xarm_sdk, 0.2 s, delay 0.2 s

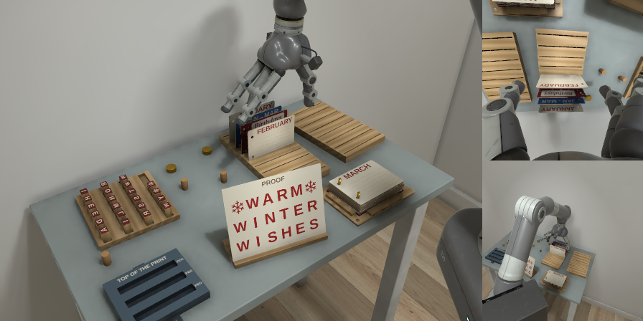R 408 -459 154, 6 5 -100, 82 57 8, 145, tips 0 -85 176, 30 124 157, 0 83 178, -30 124 157. Base. Camera 445 464 692, 5 -80 -60, -100 -4 -2
arm.set_servo_cartesian([407.9, -459.2, 154.5, 175.4, -0.2, 124.8])
arm.set_gripper_position(810)
arm.move_thumb(0.0, -85.2, 176.0)
arm.move_index(30.3, 124.3, 157.2)
arm.move_middle(0.0, 83.2, 177.9)
arm.move_ring(-30.3, 124.4, 156.9)
base.move(0.0, 0.0, 0.0)

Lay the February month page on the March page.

arm.set_servo_cartesian([425.7, -473.4, 134.9, 175.2, 0.1, 124.9])
arm.set_gripper_position(811)
arm.move_thumb(0.0, -85.4, 175.9)
arm.move_index(30.3, 124.7, 156.7)
arm.move_middle(0.0, 83.1, 178.0)
arm.move_ring(-30.3, 124.5, 157.6)
